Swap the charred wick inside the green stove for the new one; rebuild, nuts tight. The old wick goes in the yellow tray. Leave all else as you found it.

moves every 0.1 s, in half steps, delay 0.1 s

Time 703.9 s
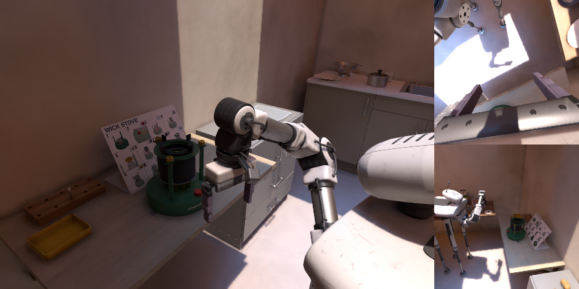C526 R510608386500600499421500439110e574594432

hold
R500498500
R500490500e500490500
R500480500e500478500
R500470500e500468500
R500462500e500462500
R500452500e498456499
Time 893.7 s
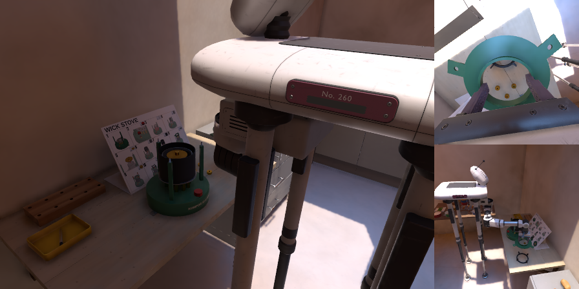C526 R520630562500600501563501422079e573578489

R426440412500464500500
R422456407500466500500
R418470405497466501500
R415482403497464501500
R413490402499464502500
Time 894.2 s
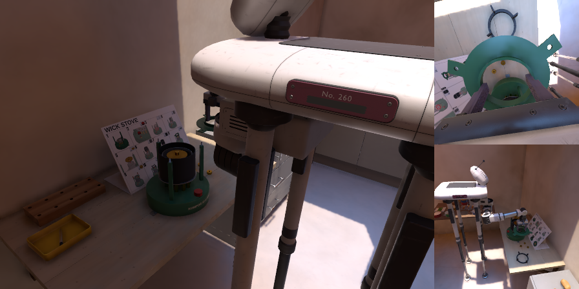C526 R501615540501600501584500446079e573571487

R414496400499466502500
R414500400499466502500e467500526
R413504402500466500500e455504533
R415508403498468499500e447496535
R424512411497476501500e446494532
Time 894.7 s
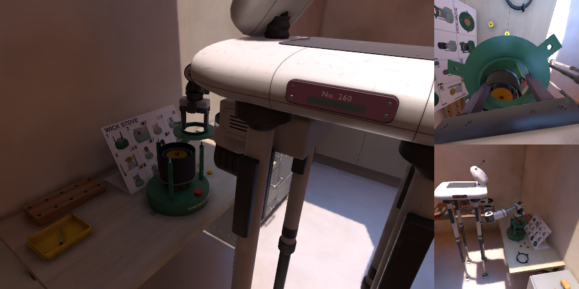C526 R479614514500600501597500475079e566569492

R437516424499484502500e451498528
R458522451499492502500
R477524476
R493516493
hold
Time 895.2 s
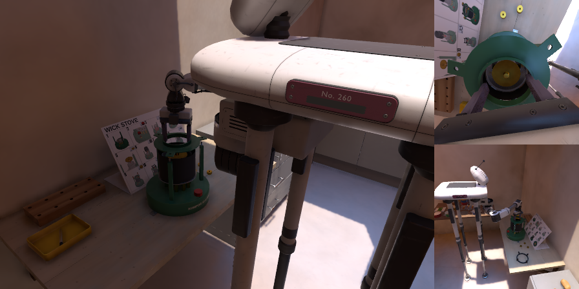C526 R466619497500600500599500488079e555569498

R500500500
hold
hold
hold
R501500498
R501504498
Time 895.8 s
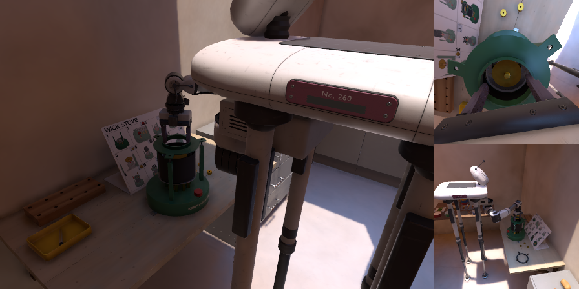C526 R465620497500600500599500488079e555570499

R500508500500498500500
R500508500
R500510500
R500510500
R500510500
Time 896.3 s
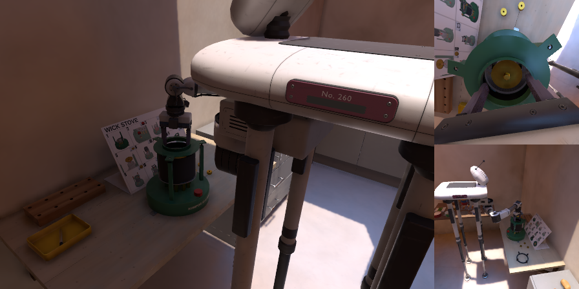C526 R466623497500600500599500489079e555571499

R500510500
R500510500
R500508500
R500504500
hold
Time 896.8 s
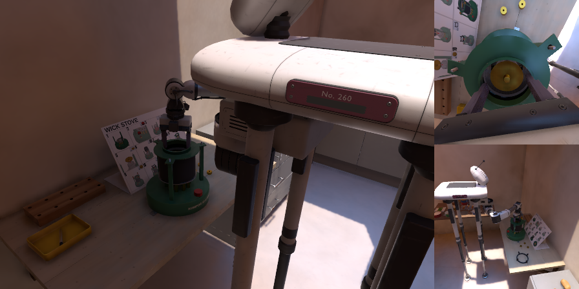C526 R465626497500600500599500489079e556572499

hold
R501500498500500500490
hold
R500500500
hold
hold
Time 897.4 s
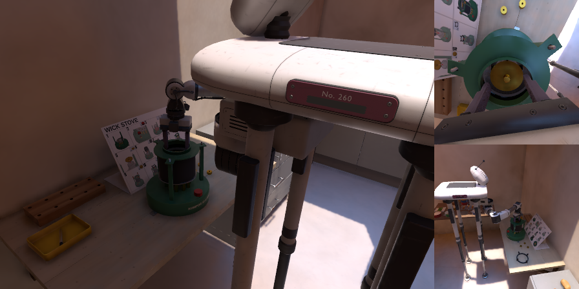C526 R465626497500600500599500489069e556572499

hold
R500496500
R500480500
R502462504500500500467
R508458524
R515464550500498500500
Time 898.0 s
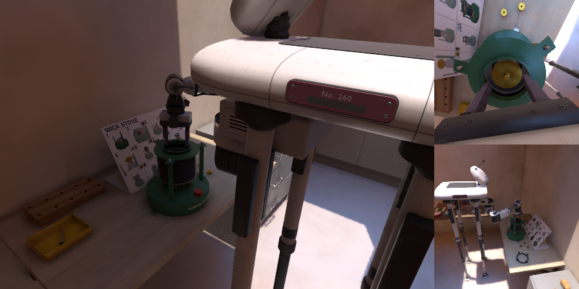C526 R466620498500600500599500489069e556570499

R525476583500494500500
R534490607501488498500
R540508619501486498500
R539524620500486500500
R539540617500486500500
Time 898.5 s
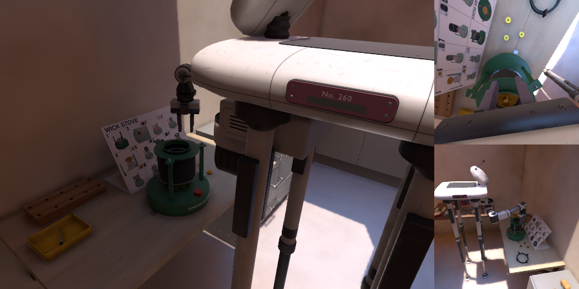C526 R473618522500600500600500497036e559571497

R536554614503486499500
R533570604503486499500e492548512
R529584595503486499500
R524600582502486501500
R521610568502486501500
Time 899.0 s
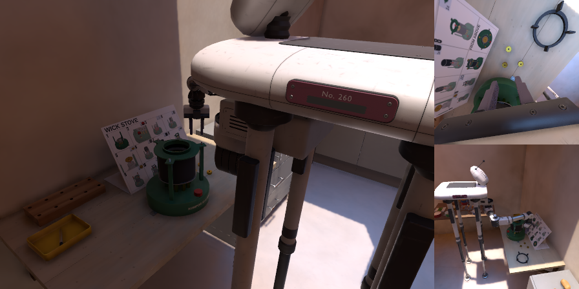C526 R482635550500600499600500510036e557581500

R517620551501486498500
R511622538501486498500
R504618524502488501500
R501606513502492501500
R500578504
